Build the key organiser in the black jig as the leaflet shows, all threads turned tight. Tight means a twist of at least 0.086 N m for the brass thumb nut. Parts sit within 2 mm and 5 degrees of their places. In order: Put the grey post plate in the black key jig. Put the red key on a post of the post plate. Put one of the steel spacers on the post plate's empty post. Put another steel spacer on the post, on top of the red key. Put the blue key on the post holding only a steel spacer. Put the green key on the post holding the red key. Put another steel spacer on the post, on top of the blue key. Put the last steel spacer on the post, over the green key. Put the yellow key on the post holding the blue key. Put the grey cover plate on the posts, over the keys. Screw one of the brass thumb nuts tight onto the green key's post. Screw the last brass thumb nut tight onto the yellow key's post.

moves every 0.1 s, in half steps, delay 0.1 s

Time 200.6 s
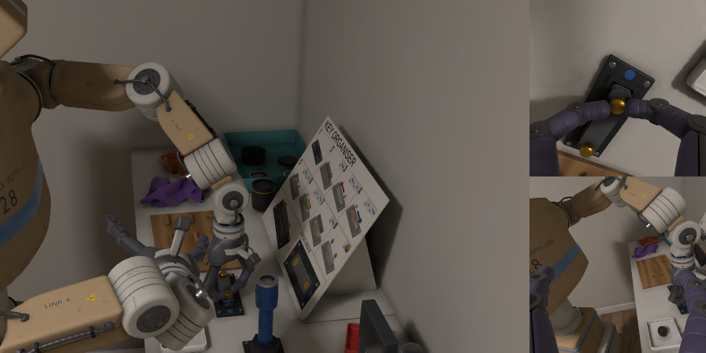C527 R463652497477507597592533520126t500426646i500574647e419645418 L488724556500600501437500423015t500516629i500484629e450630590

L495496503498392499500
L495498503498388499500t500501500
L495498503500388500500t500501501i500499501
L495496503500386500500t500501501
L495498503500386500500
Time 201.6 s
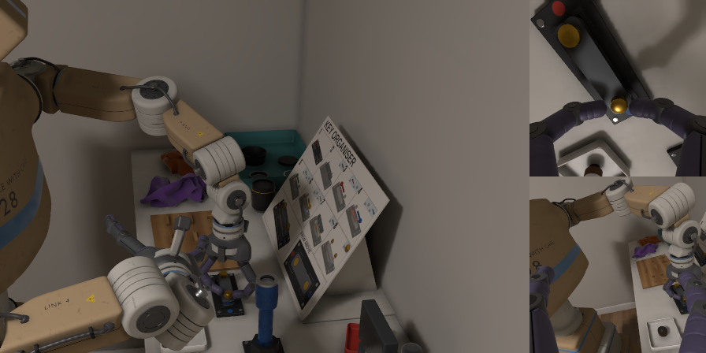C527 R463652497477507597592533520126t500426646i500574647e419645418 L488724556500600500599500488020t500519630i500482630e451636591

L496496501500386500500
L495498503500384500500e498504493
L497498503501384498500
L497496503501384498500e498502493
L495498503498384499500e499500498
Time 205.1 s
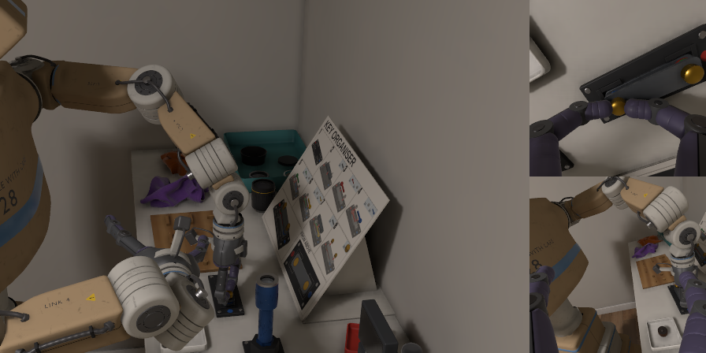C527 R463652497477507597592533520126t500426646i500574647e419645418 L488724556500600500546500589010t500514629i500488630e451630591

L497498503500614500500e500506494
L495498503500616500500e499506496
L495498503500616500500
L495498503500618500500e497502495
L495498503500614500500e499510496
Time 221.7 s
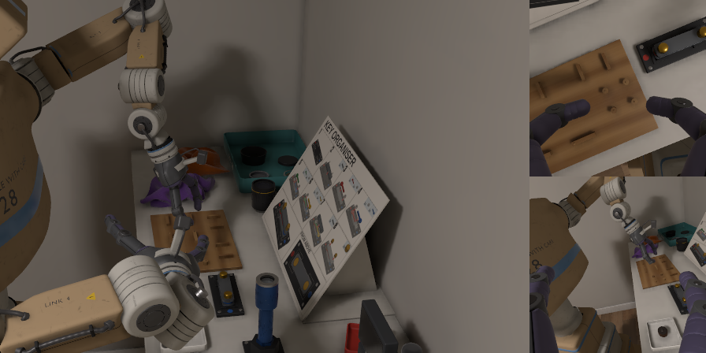C527 R463652497477507597592533520126t500426646i500574647e419645418 L470701596540591493483499401053t500535633i500466634e440607646

hold
hold
hold
hold
hold
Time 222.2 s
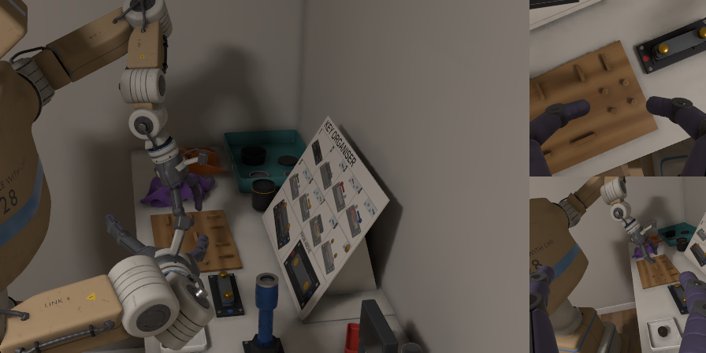C527 R463652497477507597592533520126t500426646i500574647e419645418 L470701596540591493483499401053t500535633i500466634e440607646

hold
hold
hold
hold
hold
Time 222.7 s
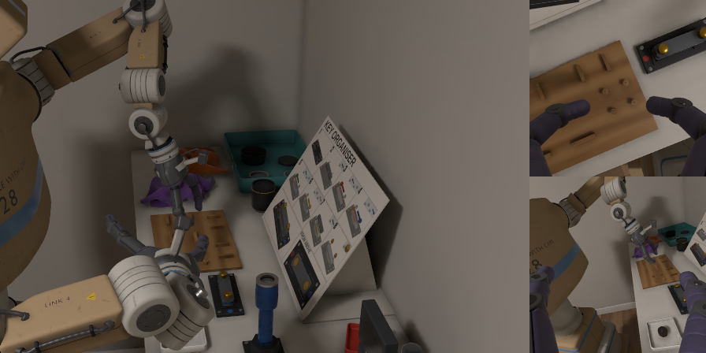C527 R463652497477507597592533520126t500426646i500574647e419645418 L470701596540591493483499401053t500535633i500466634e440607646

done
